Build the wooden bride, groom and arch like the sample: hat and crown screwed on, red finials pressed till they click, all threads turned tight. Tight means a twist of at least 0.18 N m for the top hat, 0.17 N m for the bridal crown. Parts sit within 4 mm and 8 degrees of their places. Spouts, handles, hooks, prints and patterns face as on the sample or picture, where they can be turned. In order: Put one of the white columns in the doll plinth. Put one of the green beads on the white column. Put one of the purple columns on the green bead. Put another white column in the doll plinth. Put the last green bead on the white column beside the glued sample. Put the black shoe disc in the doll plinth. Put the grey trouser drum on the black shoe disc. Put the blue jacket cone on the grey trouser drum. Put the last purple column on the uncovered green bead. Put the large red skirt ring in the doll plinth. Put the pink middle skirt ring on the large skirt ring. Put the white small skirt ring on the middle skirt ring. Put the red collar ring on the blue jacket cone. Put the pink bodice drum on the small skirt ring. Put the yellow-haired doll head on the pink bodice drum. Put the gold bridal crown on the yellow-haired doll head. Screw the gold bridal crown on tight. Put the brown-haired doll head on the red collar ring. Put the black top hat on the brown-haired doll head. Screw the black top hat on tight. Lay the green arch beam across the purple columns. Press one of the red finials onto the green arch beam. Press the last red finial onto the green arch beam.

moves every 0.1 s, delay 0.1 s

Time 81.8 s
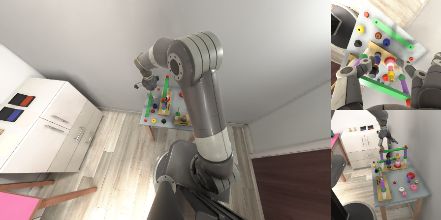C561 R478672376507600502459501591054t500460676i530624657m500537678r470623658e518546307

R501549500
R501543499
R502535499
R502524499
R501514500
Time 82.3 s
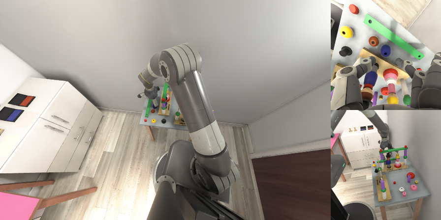C561 R478697376507600502459501591054t500460676i530624657m500537678r470623658e512557316

R500506500
hold
hold
hold
hold
R500504500500497500500
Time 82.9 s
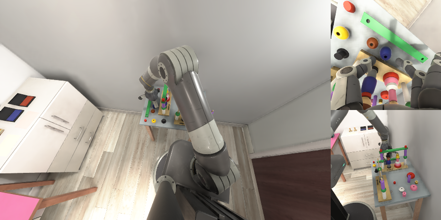C561 R478701376507600503459500591054t500460676i530624657m500537678r470623658e511559318

R500509500500495500500
R500519500500496500500
R500526500t500504500m500495500
R500523499t500505500m500494500
R500514500t500505500
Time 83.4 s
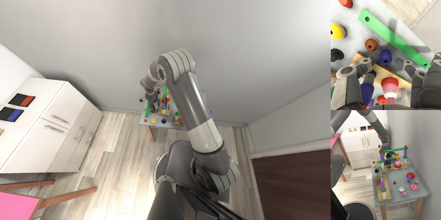C561 R478709376507600503454500589053t500461676i530624657m500537678r470623658e510564321

R500506500t500505500m500494500
Rt500505500m500494500
Rt500505500m500494500
Rt500501500m500498500
R501499499t500504499i500499501m500493498r500500499
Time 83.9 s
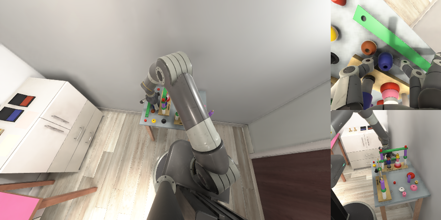C561 R478713376506600503454500589039t500467676i530624657m500529679r470623658e509567322

R501494500t500508498i500495504m500487496r500496503
R500487500t500510497i500491508m500484495r500492506
R500475500r500492506
R500464500t500511497i500492506m500484495r500495504
R500455500i500492506r500498501
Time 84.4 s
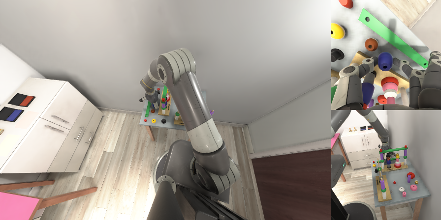C561 R478705375506600503454500589037t500468676i530616664m500528678r470610669e510563320

R500450499i500492506
R500447500i500492505r500499500
R501447500i500496503r500495503
R501447500r500493504
R502448499499501500500i500498501r500493504
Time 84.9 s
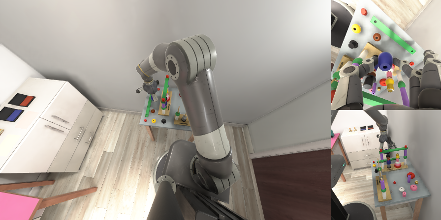C561 R478676375506600504454499589036t500468676i530607671m500528678r470606671e517548309

R510451495499504500500i500501500
R520456490499508500500r500496502
R531466484500513499500
R539478479500516499500
R543489477499517500500r500497501
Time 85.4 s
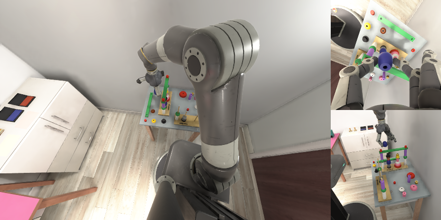C561 R489653370507600503468499595036t500468676i530606671m500528678r470600674e526535296

R545496477499518500500
R546501477499519500500
R544503476499518499500r500497501
R544503476499518499500
R544504476500518500500
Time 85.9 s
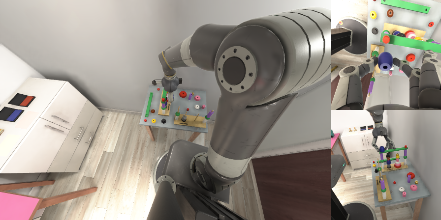C561 R513652357507600500503500600036t500468676i530607671m500528678r470596676e536527282

R545504476500518500500
R544505477499518499500
R540514479499516499500
R534525482499514500500
R520531489500509500500
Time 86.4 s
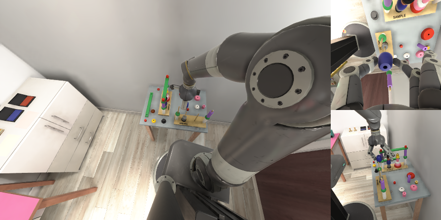C561 R537657344506600498535500593036t500468676i530607671m500528678r470595676e543523272

R507532497500503499500
R501525500
R500516500
R500507499
hold
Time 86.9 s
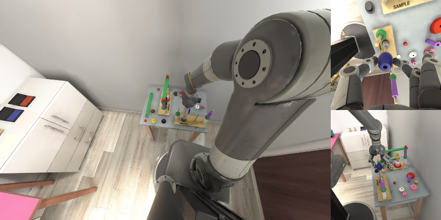C561 R541671342507600497540500591036t500468676i530607671m500528678r470595676e542526281

hold
R500499501
hold
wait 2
R500503500
R500507500
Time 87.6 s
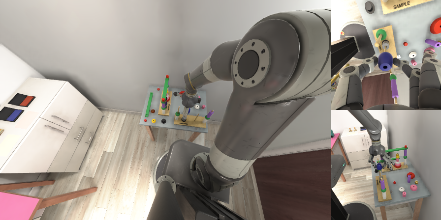C561 R541671343507600497540500592036t500468676i530607671m500528678r470595676e542526281

R500509500
R500511500
R500519500
R500527500
R500531500501500502500
